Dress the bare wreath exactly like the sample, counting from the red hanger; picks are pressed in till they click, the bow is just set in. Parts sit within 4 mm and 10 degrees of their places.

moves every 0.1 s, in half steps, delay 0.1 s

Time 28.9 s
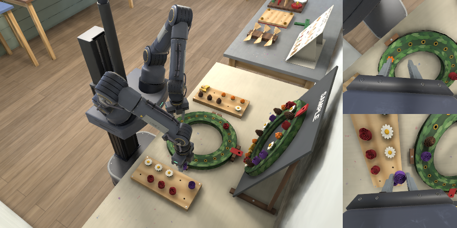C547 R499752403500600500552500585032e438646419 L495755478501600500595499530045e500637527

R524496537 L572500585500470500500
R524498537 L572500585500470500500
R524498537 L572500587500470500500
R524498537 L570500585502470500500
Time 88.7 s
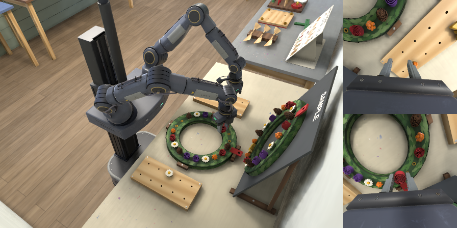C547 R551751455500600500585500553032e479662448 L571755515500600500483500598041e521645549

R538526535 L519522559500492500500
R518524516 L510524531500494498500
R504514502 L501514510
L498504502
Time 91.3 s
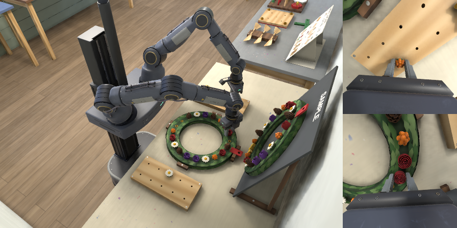C547 R560770463501600500585500553032e489679455 L575770529500600500477500597026e528653553

hold
R496510500 L498488500
R496502500500500500514 L498474500
R496500500 L498452500
R498498500 L494436497
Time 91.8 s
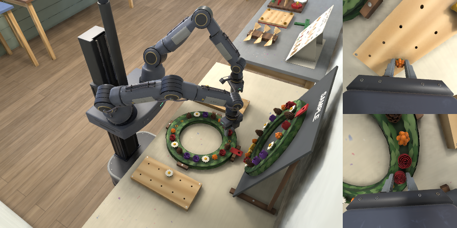C547 R560770463500600500585500553032e489679455 L576767529500600500476499597026e527652553

R498496500 L485430492
R496492500 L471436486
R496480501 L453452476
R496464500 L435472468
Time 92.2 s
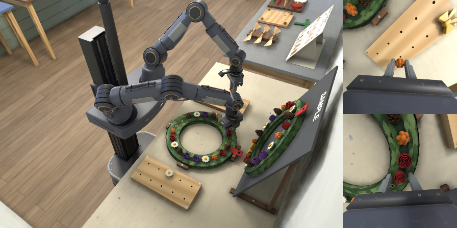C547 R560769463500600500585500553046e489679454 L572753527500600500476500597026e520644555

R493440495 L428488463
R480424485 L426496461
R452440466500504500503 L426498461
R422468442500506500500e449432443 L426498461
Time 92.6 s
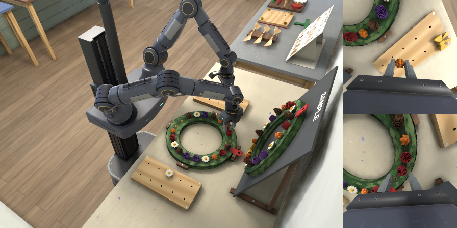C547 R558757461501600500585499553046e485671454 L558751519500600501477500597026e513638554

R406488428502508500500 L424498460
R404494428502510500500 L424500460
R404498428500510502500 L424500460
R406498430500510502500 L426498463
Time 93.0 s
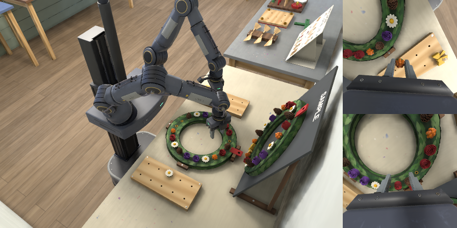C547 R539755447501600500588499547049e473657442 L542751511500600501476499597026e508635551

R408498430500510500500 L428498463
R408500430500512500500 L426498463
R408500430500510500500 L426500461
R406498430500510502500 L424500460
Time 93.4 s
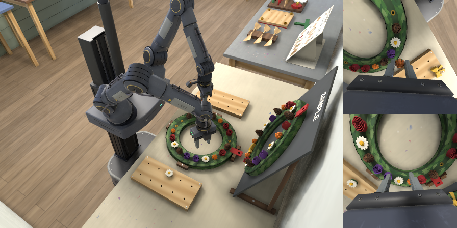C547 R520755433501600500592499540049e460648434 L527751504500600501477499597026e502632547

R406498430500510502500 L426500461
R406498430500512500500 L426498463
R406500430500512500500 L428500463
R408500432500510500500 L428502463
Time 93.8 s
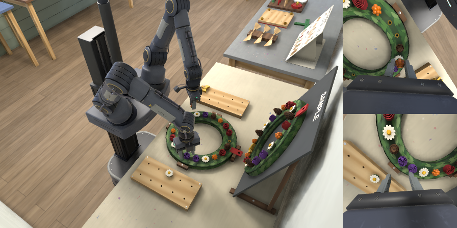C547 R501755418501600500594499533049e446643428 L512751496500600501476499597026e497631542

R413506435500510502500 L434512466
R426514445500510502500e459500477 L445522473e493508459
R448522463500510502500 L464528483
R472524480500508500500 L483524494
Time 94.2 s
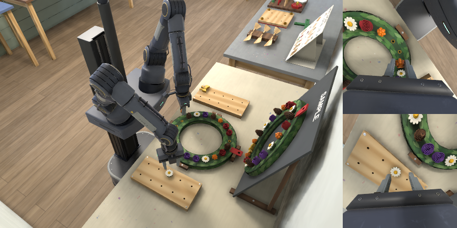C547 R484757405500600500597500526049e434641424 L499754489500600501476499597026e493631534

R489516495 L494514499
hold
hold
hold
hold
